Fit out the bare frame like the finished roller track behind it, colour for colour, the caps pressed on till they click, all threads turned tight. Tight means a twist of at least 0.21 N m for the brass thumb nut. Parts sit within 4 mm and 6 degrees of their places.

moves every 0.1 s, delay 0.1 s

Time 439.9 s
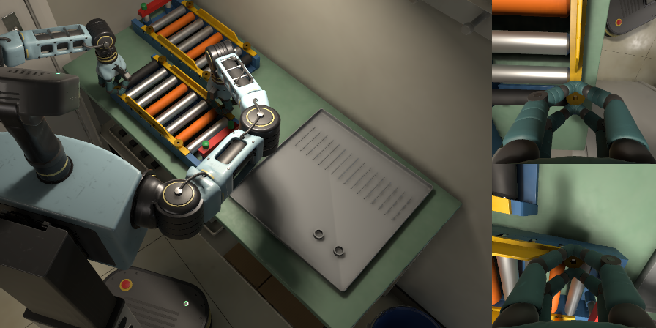C558 R485799490500600500579500439000t520496630i519503630m481504629r481498629e510731418 L402799508500600500432500427000t519505628i519499629m481498629r481504630e343723463

hold
hold
Rt499506497i500492496m500494497r500506497
hold
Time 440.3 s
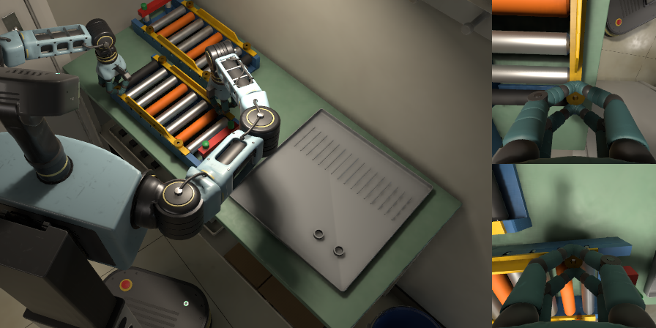C558 R485799490500600500566500425000t520496630i519503630m481504629r481498629e510732418 L402799508500600500432500427000t519505628i519499629m481498629r481504630e343723463

hold
hold
Lt499496498i500508495m500510494r500488493
L502497498t499502500i500499498m500500498r500497497
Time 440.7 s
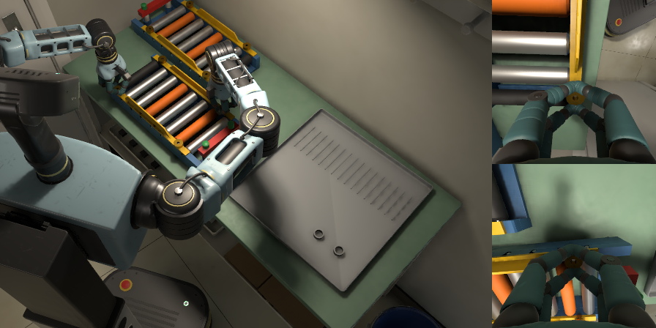C558 R485799490500600500566500425000t520496630i519503630m481504629r481498629e510732418 L402799508500600500432500427000t519505628i519499629m481498629r481504630e343723463

Lt499508502i500489501m500490501r500508500
L502497498500496500500t499510502i500486502m500486502r500512501
L502497497500476500500t500510503i500486503m500485503r500512502e504496501
Ri500491496m500493497 L501498497500453500500i500492502m500491502r500510502
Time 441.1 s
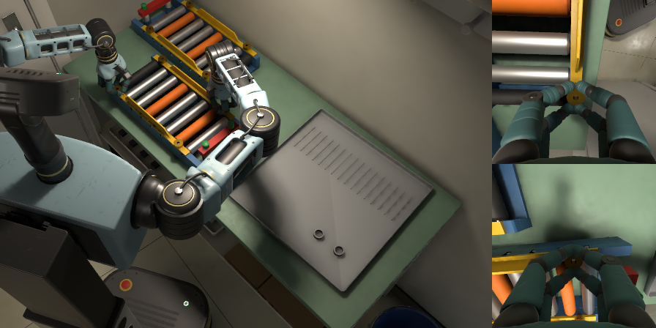C558 R485799490500600500566500425000t520496630i519503630m481504629r481498629e510732418 L402799508500600500432500427005t519512630i519491629m481491630r481509630e343723463

Rt499508497i500489495m500491496r500508496 L500499498500435500500t500502501i500497501m500497501r500507501
Rt499509496i500488494m500490495r500510495 L500499499500427500500t500499500
R501499498i500487493m500490494r500511494 L500499499500424500500r500499500
Rt499510495m500490494 L500499499500423500500
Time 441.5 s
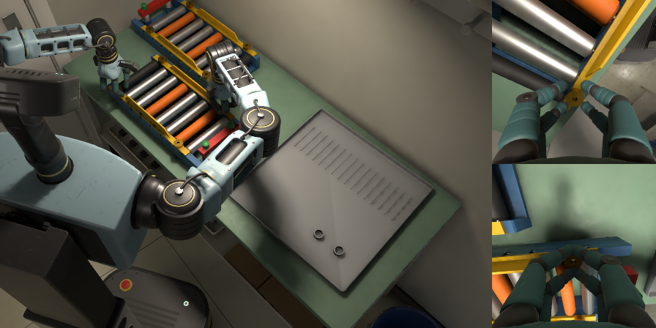C558 R485799490500600500566500425000t520495630i519502630m481503629r481497629e510732418 L402799508500600500484500401017t519517632i519483631m481483632r481519632e343722463

L500499498501422500500r500497500
L500499498501422500500e503497501
L500499498500422500500
L500499499500422500500
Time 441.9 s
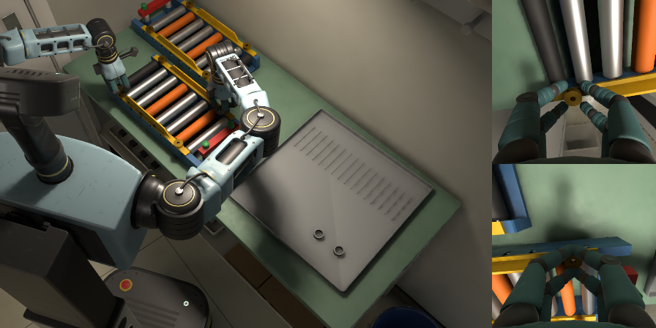C558 R485799490500600500566500425000t520495630i519502630m481503629r481497629e510732418 L402799508500600500564500423017t519516632i519483631m481484632r481517632e343722463

L500499499500422500500
L500499499500422500500
L501499498500423500500e504497501
L501499498500423500500
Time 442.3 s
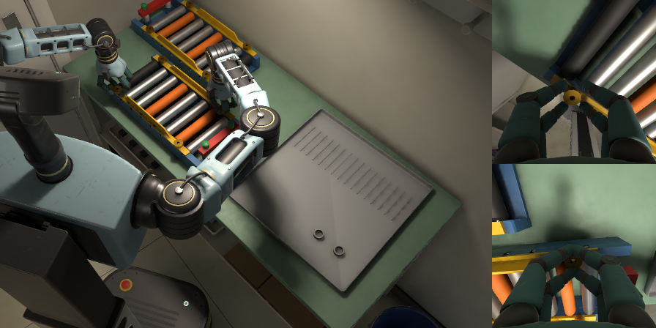C558 R485799490500600500566500425000t520495630i519502630m481503629r481497629e510731418 L402799508500600500600500498017t519516632i519483631m481484632r481517632e343721463

L500499498500423500500
L500499499500422500500
L500499499500422500500
L500499499500422500500
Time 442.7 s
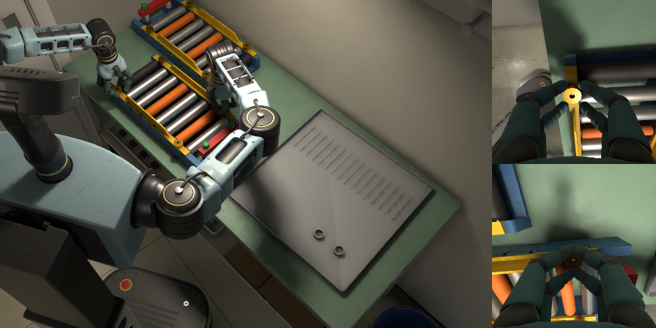C558 R485799490500600500566500425000t520495630i519503630m481503629r481497629e510731418 L402799508500600500568500574017t519516632i519483631m481484632r481516632e344720463

Re499501501 L500499498500422500500e505496501
L500499498500422500500t500494500i500506500m500506500r500494500
L501499498500422500500
L500499499500422500500t500494500i500506500m500506500r500494500
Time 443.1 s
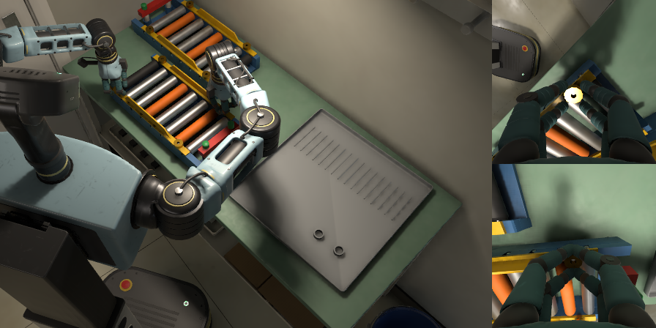C558 R485799490500600500566500425000t520495630i519503630m481503629r481497629e510731418 L402799508500600500489500599014t519515632i519484631m481485632r481516632e344719463

R501499498 L501499499500423500500t500499499i500506499m500507499r500494499
L501499498500427500500i500500499m500506500r500494500
Rt499507497i500492496m500494498r500506497 L501500498500446500500t500497499i500501500
L501500499500473500500t500492497i500506497m500505497r500494497
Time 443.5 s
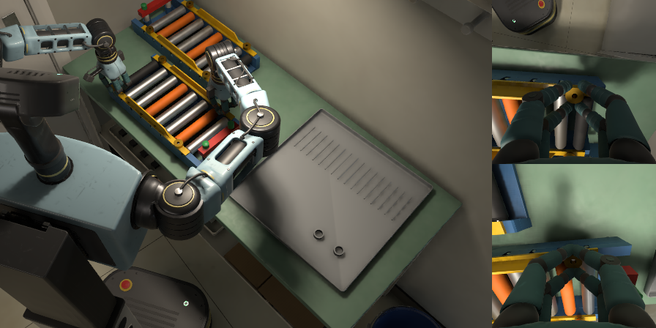C558 R485799490500600500566500425000t520495630i519503630m481503628r481497629e510731418 L402799508500600500418500557006t519513632i519490631m481493631r481508631e345718464

Rt499508497i500490495m500493497r500508496 L500500499500510500500t500489496i500513495m500511494r500489494
Rt499509496i500488494m500491495r500510495 L500500499500542500500t500488495i500516492m500515491r500486491
Rt499510495i500487493m500490494r500511494 L501499499500564500500m500514492e503503501
L501499499500574500500t499491496r500486493
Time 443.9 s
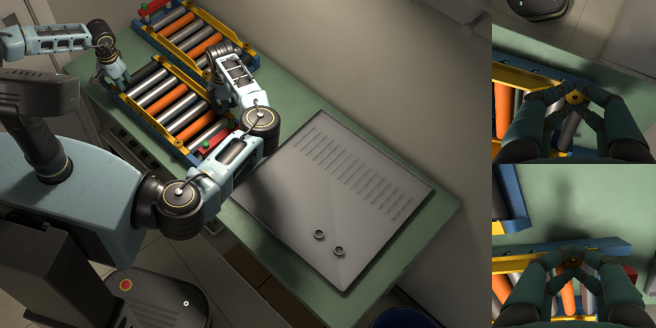C558 R485799490500600500566500425000t520495631i519503630m481503629r481497629e510731418 L402799508500600500414500551000t519507630i519495629m481495630r481506630e345718464

Rt499511495 L502499500500578500500i500511495
L502498500500579500500
Rr500512494 L502498500500579500500
L502498500500579500500
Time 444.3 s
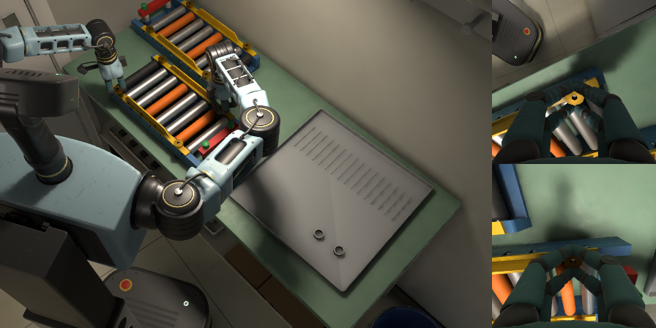C558 R485799490500600500566500425000t520495631i519503630m481503629r481497629e510731418 L401799508500600500477500597000t519504629i519496629m481495630r481506630e344719463

Rt499509496i500489494m500492496r500509495 L502498499500579500500
Rt499507497i500491496m500494498r500507497 L503498499501579500500e503502500
Rt499508496i500490495m500493497r500508496 L503498499501579499500
Rt499509496i500489494m500491496r500509495 L503498499500579499500
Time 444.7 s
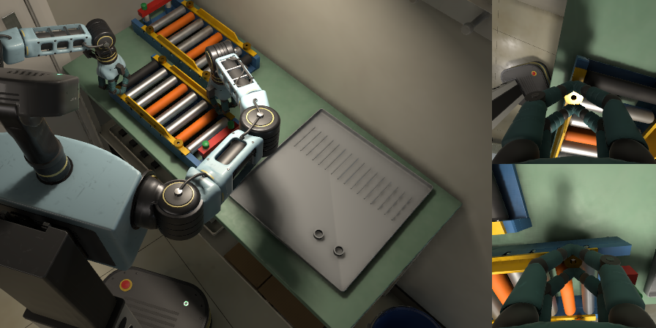C558 R485799490500600500566500425000t520496631i519503630m481503629r481497629e510731418 L401799508499600500558501581000t519503629i519495629m481497629r481503629e344720463

Rt499508496i500490495m500493496r500508496 L503498499500579500500
Rt499509496i500488494m500491496r500510495 L502498499500579500500
Rt499510495i500487493m500490495r500511494 L502498499501579500500
Ri500486493m500489495r500512494 L502498499500579500500
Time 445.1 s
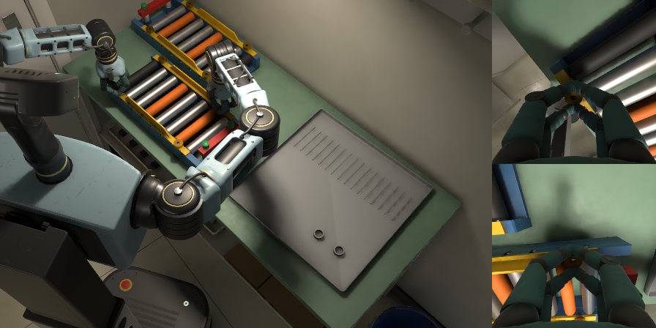C558 R485799490500600500566500425000t520496631i519503630m481503629r481497629e510731418 L402799508500600500600500510000t519503628i519495629m481497629r481503629e344721463

Rm500489494 L502498499500579500500e503500501
Rt499511495 L503498500500579500500
Rt499509496i500488494m500491496r500510495 L503498500500580499500
Rt499510495i500487493m500490495r500512494 L503498500500580499500
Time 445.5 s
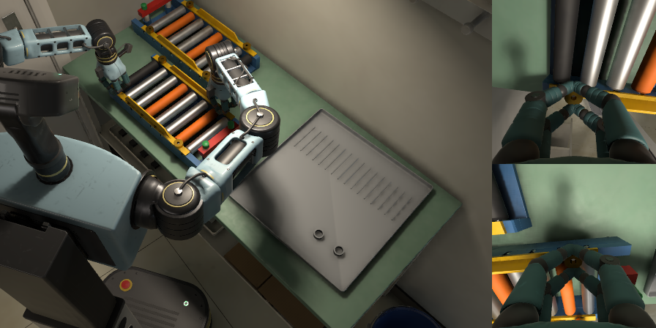C558 R485799490500600500566500425000t520496631i519503630m481503629r481497630e510731418 L401800508499600500573501431000t519503628i519496629m481497629r481503629e343721463

Rt499511495i500486492m500489494r500513493 L503498500500579499500
L503498499500579500500
L503498499500579500500
Rt499509496i500488494m500491496r500510495 L503498499500575500500
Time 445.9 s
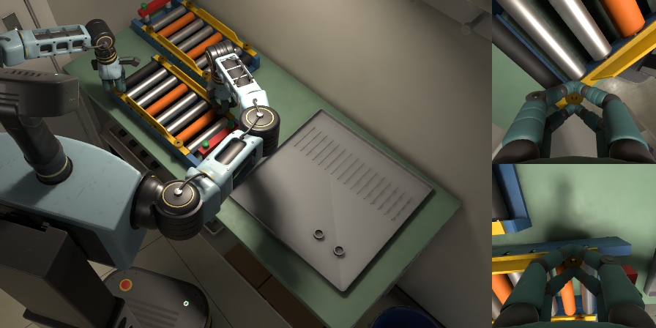C558 R485799490500600500566500425000t520496631i519503630m481503629r481497630e510731418 L401800508500600500496500400000t519503629i519497629m481498628r481504629e343722463

Rt499508496i500490495m500493497r500508496 L503498498500556500500e504500501
hold
L502498498
Ri500489494m500492496r500509495 Lm500509496r500484492
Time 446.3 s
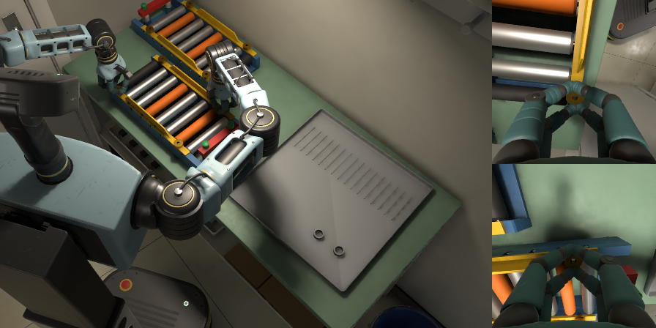C558 R485799490500600500566500425000t520496631i519503630m481503629r481497630e510731418 L402799508500600500436500424000t519503628i519495630m481499628r481508631e343722463

Rt499510495i500488493m500491495r500510494
Ri500486493m500489494r500512494 L502499498t500495498i500513493
R501499498t499508496i500489494m500492496r500509495 Lt500497499i500510495m500506497r500485493
Rt499497499i500502498m500504499r500497499 L502498498t500507502i500499499m500494501r500497497
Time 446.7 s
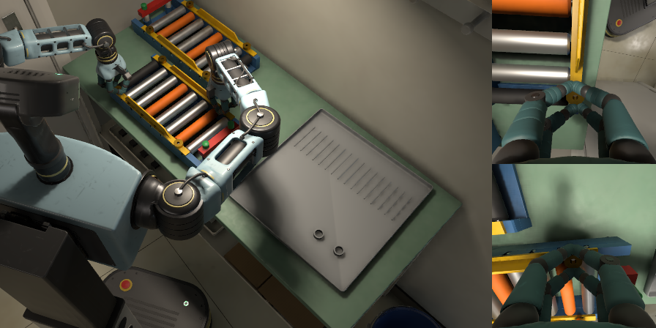C558 R485799490500600500566500425000t520496631i519503630m481503629r481497630e510731418 L402799508500600500433500426000t519503628i519495630m481500628r481510632e343722463

R501498498t499484500i500517500m500517501r500483501 Lt499518502i500485501m500480503r500510499
Rt499479500i500522501m500522502r500478501 Lt499521502i500480501m500476503r500515499
R501498498501489500500t499480500i500523501m500521502r500478501 L501499498500490500500t500519501m500475503r500515500
R500499499500469500500t500491500i500513501m500511501r500488501 L500499498500470500500t500509500m500486501r500509500
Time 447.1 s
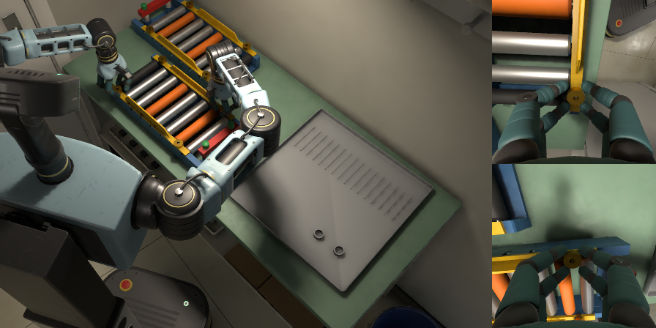C558 R485799490500600500566500425022t519479631i519518631m481518630r481481630e510731418 L402799508500600500433500426023t518521631i519481631m481483630r481519631e343722463

R500499500500450500500t500498500i500505500r500496500e497498502 L499499498500451500500t500502500m500495500
R499499500500439500500 L499499497500440500500
R500499500500435500500i500499500r500501500 L499499497500435500500m500501500
R500499499500433500500 L499499498501434500500
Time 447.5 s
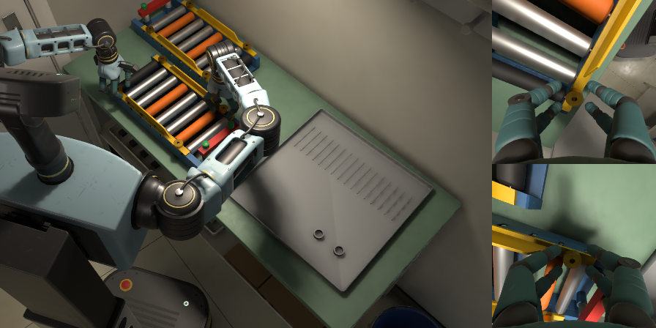C558 R485799490500600500594500467035t519474631i519526631m481525631r481474631e510731418 L402799508500600500477500403034t518526631i519475631m481474631r481525631e343722463

R500499499500432500500e497499502 L499499498501433500500
R500500499501432500500 L500500499501433500500
R500500500501432500500 L503500500501432499500t501495499e504497501
R502501500500433500500 L506500502501432499500t502492499
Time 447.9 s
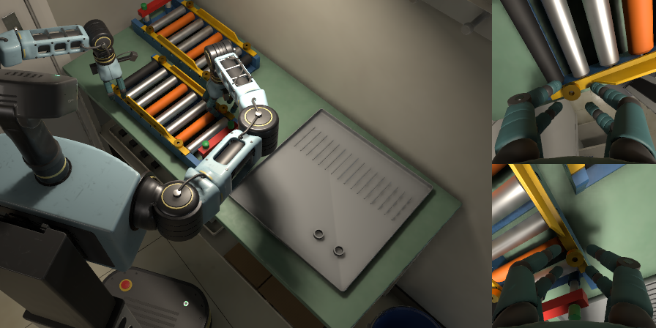C558 R484798490500600500592500540034t519475631i519525631m481525631r481475631e509730418 L400799506499600499547500412041t515532632i519475631m481474631r481525631e342722463

R506502500499444500500 L507500503501442499500t504489499
R510503499499463500500 L506500503501461499500t506488499
R513503497 L503500500t507488498
R513502495 L499501496501490500500t506493498
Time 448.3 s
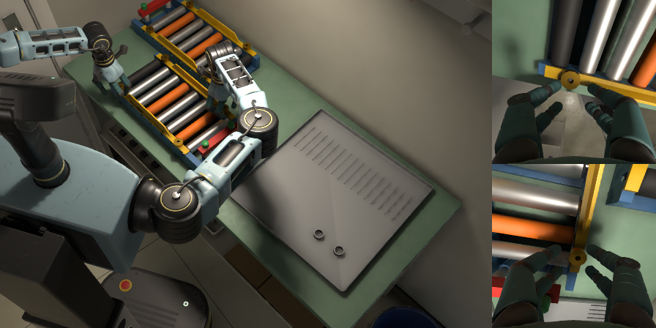C558 R486798489500600500556499583034t519475631i519525631m481525631r481475631e509731418 L401798505500600500586500450033t516524631i519474631m481475631r481525631e342721463

R510500492t500504500i500496500m500495500r500504500 L495500489t501495500m500504500r500495500
L494498488
Rt500504500i500496500m500495500r500504500 Li500500501m500504500
Rt500504500i500496500m500495500r500504500 Li500499500m500504500r500495500
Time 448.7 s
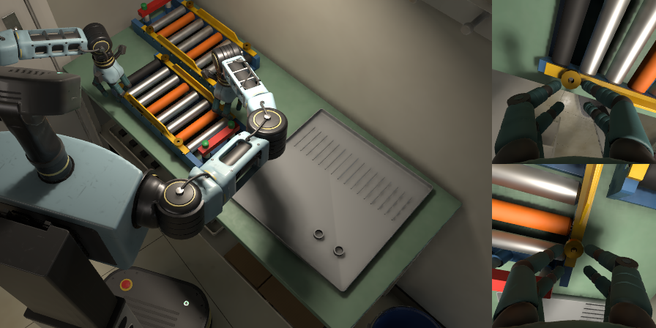C558 R489799487500600500553499585028t519478631i519522631m481522631r481478631e513730416 L400799503500600500589500454027t519518631i519474631m481478631r481522631e339720463

Rt500504500i500500501m500495500r500504500 Lm500504500r500496500
R500501500t500504500i500501500r500504500 Lm500504500r500496500
Rt500509497i500483494m500484494r500516495 Lt500496499i500508498m500506498r500494498
Rt500524488i500461478m500464478r500536479 Lt500483493i500529490m500524489r500476489
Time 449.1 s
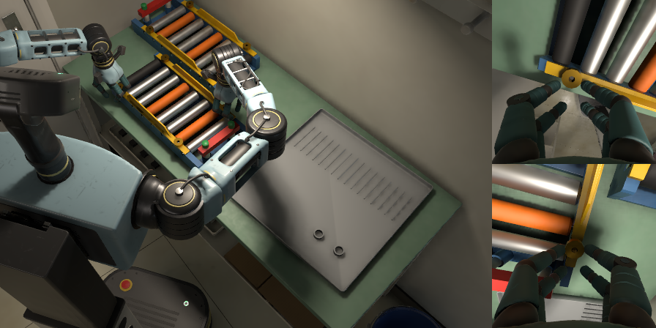C558 R489799488500600500553500585024t519481631i519522631m481516631r481482631e513730416 L400799503500600500589500455027t519517631i519474631m481482631r481517631e339720462

Rt500535477i500449458m500455459r500546460 Lt500500501i500504501m500501501r500500501
Rt500531481i500453464m500468472r500533472 Lt500501501i500501501m500499501r500501501
Rt500530483i500454468m500470476r500531476 Lt500491497i500515495m500508497r500492497
Rt500528485i500456470m500471479r500529478 Lt500485493i500524490m500518491r500481490
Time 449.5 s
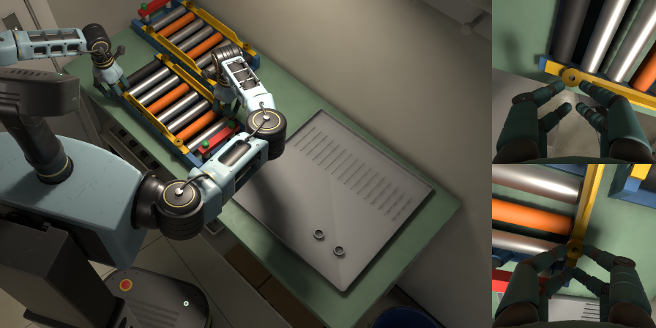C558 R489799487501600500553500585019t519484629i519519630m481504625r481495626e513731416 L400799503500600500589500455017t519514630i519480631m481489629r481511629e339720462

Rt500527485i500457471m500472479r500528479 L499500499t500491496i500516494m500511495r500488495
R500498500t500526486i500458472m500473480r500527480 L499500500t500493498i500512496m500505499r500495499
Rt500525487i500459474m500474481r500526481 Lt500496499i500508497m500501500r500499500
Rt500525488i500460476m500475483r500525483 Lt500497500i500506499m500499501r500501501
Rt500524488m500476483 Lt500497500i500504499m500498501r500502501
Ri500461477r500524484 Lt500498499i500502499m500497501r500503501
Rt500524488i500462478m500477484 Lt500498499i500501499m500496501r500503501
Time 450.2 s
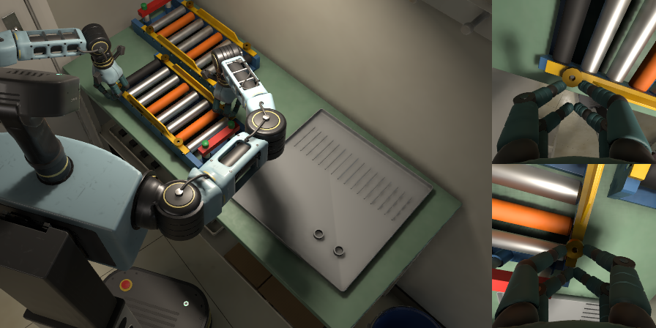C558 R489799488501600500553500585019t519484630i519519630m481504626r481494626e513731416 L400799503500600500589500455015t519513631i519481631m481492629r481507629e339720462

R500498499500501501500t500523490i500464480m500478486r500522486 L500500500500501500500t500499499m500496501r500504501
R499498499500507501500t500522490m500479486 L499500500500506500500t500499500i500501500
R499498498500514500500m500479487e500496500 L498500501500513500500m500498501r500503501
R497498496500523500500t500521490i500466482m500481488r500520488 L496500501500522500500t500499500i500500501m500498501
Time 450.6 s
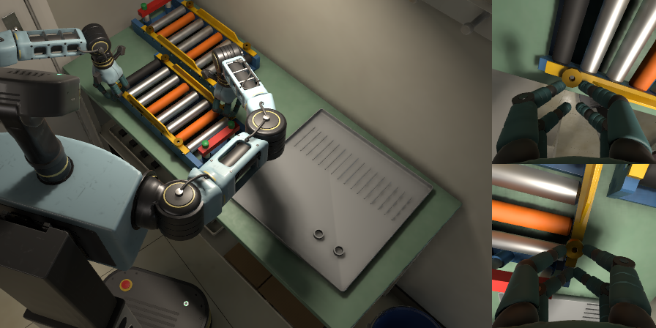C558 R489799488500600500556500583019t519483630i519519630m481504626r481494627e513731416 L400799503500600500588500452017t519514631i519480630m481488630r481511630e339720462

R496498496501529500500t500521491i500467483r500519489 L495500502500529500500i500501500
R496498496501529500500t500520491i500468483m500482489 L496500502500530500500i500501500
R497499496500526500500i500468484r500518490 L497500502500526500500t500499500
R498499497500517500500t500519492i500469485m500483490 L499499501500517500500
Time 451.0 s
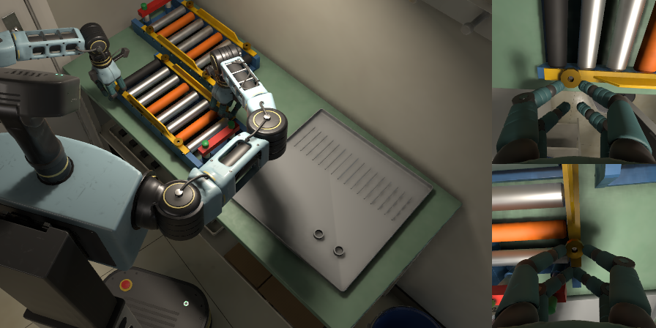C558 R488799487500600500577500563019t518483630i519519631m481504626r481494627e514730415 L398799504500600500570500429018t519514631i519479631m481487630r481512630e338721462

Rm500484490r500517490 L500499500
Rt500518492i500470485m500484491
Rt500518493i500470486m500485492r500516491
Lm500499500
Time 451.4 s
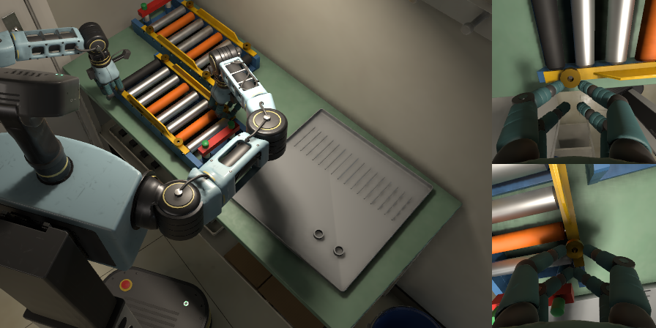C558 R488799486500600500584500554020t518483630i519519631m481504627r481494627e514730415 L398799505500600500562500421018t519513631i519479631m481487630r481512630e338721462

Rt501517493i500471486m500486492r500515492 Lr500501500
Ri500472487r500514492
Rt500515494i500474488m500488493r500513493
Ri500474489m500489494r500512494
Ri500475489r500511494
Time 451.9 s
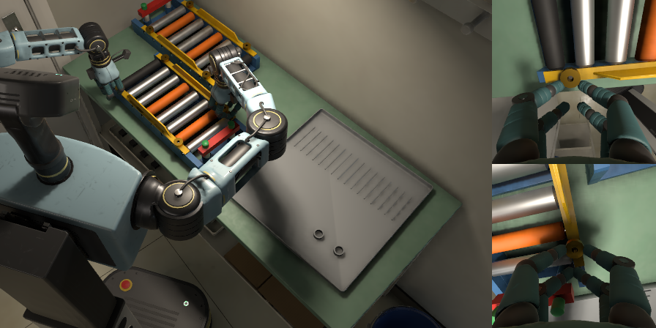C558 R488799486500600500584500555020t519483630i519519631m481505627r481494627e514730415 L398799505500600500562500421018t519513631i519479631m481486630r481513630e338721462

hold
Rt501514495m500490495
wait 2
Ri499476490r500510495 L501499500t500501500i500501499m500499500r500501500
Rt500513495i499477490m500491495 Lt500506501i500499500m500495501r500506501
Ri500478491r500509496 L500499501t500511501i500496500m500490501r500511501
Rm500492496 Lt500511500i500495500m500489500r500512500
L499499501i500496500m500492500
Lr500504500
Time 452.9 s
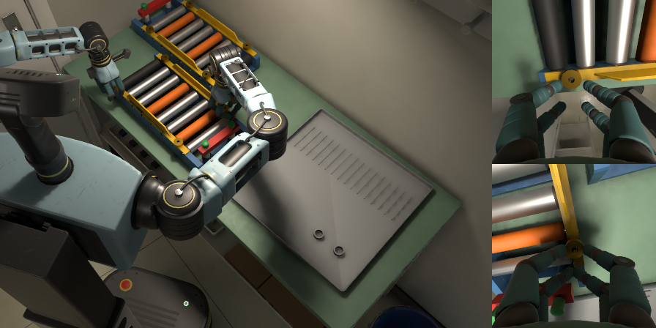C558 R488799486500600500584500555020t519483630i519519631m481505627r481493627e514730415 L398799505500600500562500421030t519522632i519476631m481478631r481522631e338721462

L500500501i500499500
L502500501
L504500502
L505499502
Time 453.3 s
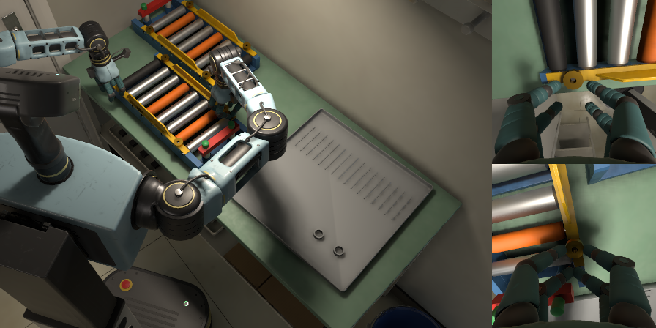C558 R488799486500600500584500555020t519483630i519519631m481505627r481493627e514730415 L398799506500600500562500421036t519526631i519474631m481474631r481526631e338721462

Rt500512496i500479491r500508496 L505499503
L504499502
hold
Ri500479492m500493496 L501499500
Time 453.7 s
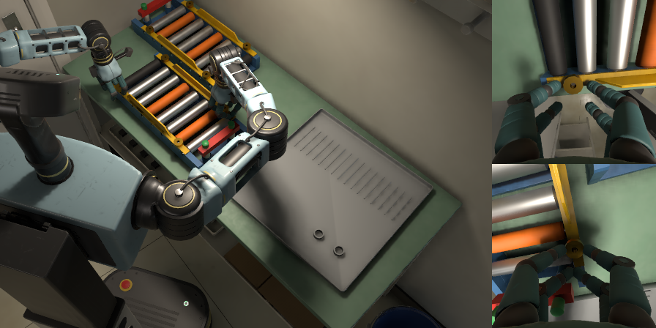C558 R488799486500600500584500555020t519483630i519519631m481505627r481493627e514730415 L399799507500600500562500421036t519526631i519474631m481474631r481526631e340722463

hold
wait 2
L499500499t500495500i500505500m500505500r500495500
Rt500512496i500480492m500494497r500507496
Lt500495500i500505500m500505500r500495500
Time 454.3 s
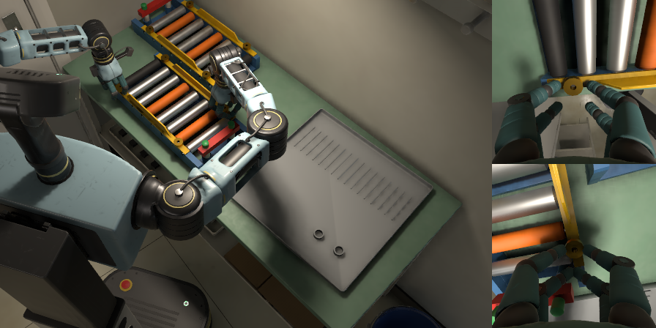C558 R488799486500600500584500555020t519483630i519519631m481505627r481493627e514730415 L399799507500600500562500421034t519525631i519474631m481475631r481525631e341722463

L499499499t500495500i500505500m500505500r500495500
L499499499t500496500i500505500m500505500r500495500
Rt500513495i500479491m500492496r500508496 Lt500492497i500512496m500512496r500488496
Lt500477489i500534482m500532482r500467482
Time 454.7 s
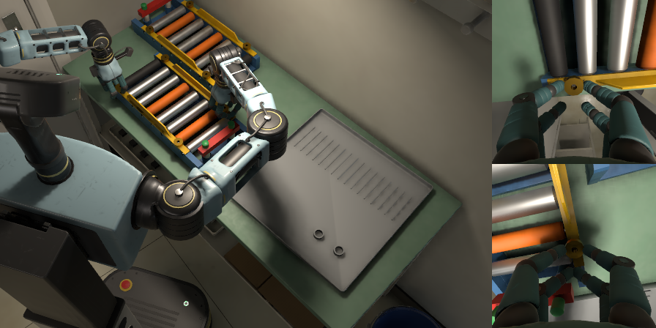C558 R488799486500600500584500555020t519483630i519519631m481505627r481493627e514730415 L399800507500600500562500421023t519519631i519480631m481481631r481519631e340722463

Lt500466479i500547464m500544465r500456465
Rt500514495i500478491m500491496r500510496 Lt500469482i500544468m500532475r500468475
Ri500477490m500490495r500510495 Lt500473485i500541473m500525482r500475482
Lt500475487i500539475m500523484r500477484
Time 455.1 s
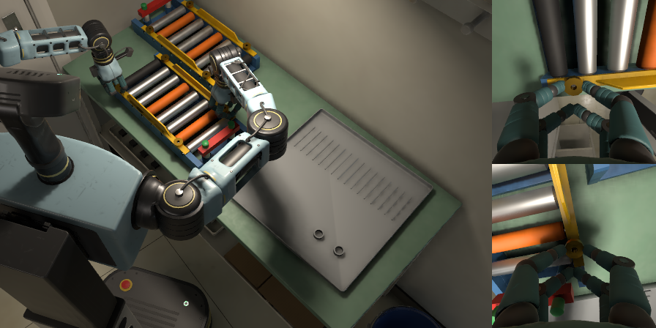C558 R488799486500600500584500555020t518483630i519519631m481505627r481493627e514730415 L399800507500600500562500421019t519517630i519482631m481495626r481505626e340722463

Rt500513495i500478491m500491495r500509495 Li500538476m500522485
Ri500479492m500492496r500508496 Lt500476488i500537477m500522486r500478485
Rt500512496m500493496 Li500536478m500521486r500479486
R500499498500504500500i499480492 L499499500500504500500
R499499498500510500500 L499499500500510500500t500477489i500536479m500521487r500480487
R498499497500518500500m500493497r500507497 L498498502500518500500
R496499497500527500500 L497498503500526500500e502498500
R496499497500530500500 L497499504500530500500i500535479m500520487
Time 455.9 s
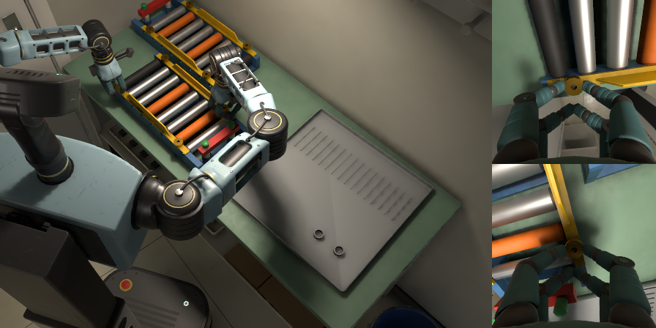C558 R487799486500600500588500547020t518482631i519519631m481505627r481493627e514730415 L399800508500600500555500416019t519517630i519482631m481495626r481505626e341722463

R496499497501529500500 L498499504501528500500
R497499497501522500500t501511496i499481493m500494497r500506497 L498499503501522500500
Ri499482493m500495497
R499499498i499482493r500505497 L499498500500507500500t499476488i500536478m500521486r500479486
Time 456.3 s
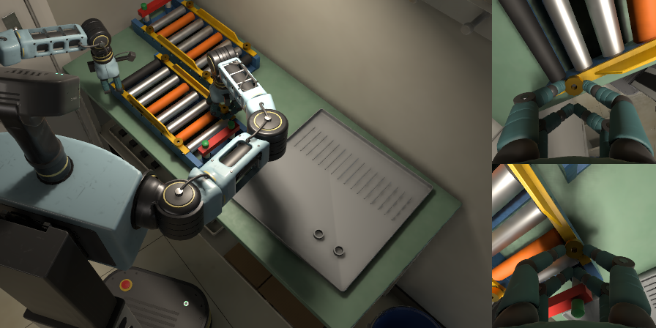C558 R486799486500600500598500519021t518482631i519519631m481505627r481493628e514730415 L398800509500600500528500404019t520518630i519482630m481495626r481505626e341722463

Ri499482493
Rt500512496i499481493m500493497r500507497
Rt500514495i499478491m500491496r500509496 Li501537477m500522485r500478485
R500499498500502500500t500515494i499477490m500490495r500510495 L500499500500502500500
R499499498500507500500i499477490 L500499500500507500500
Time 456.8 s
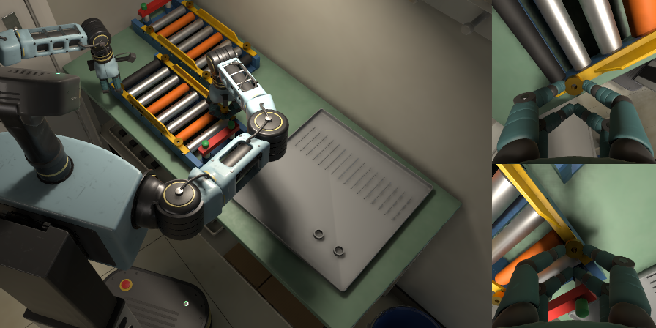C558 R486799486500600500599500514021t518482631i519519631m481505627r481493627e514731415 L398800509500600500523500403019t520518630i519482630m481495626r481505626e341722463

R498499498500514500500t501513495i499478491m500492496r500509496 L500498501500514499500
R496499498500523500500i499479491 L499498503500523499500
R495499498500530500500i499479491r500508496e497498503 L500498504500530499500
R495499499500530500500i499479491 L500499504501530500500t498475488i501537477
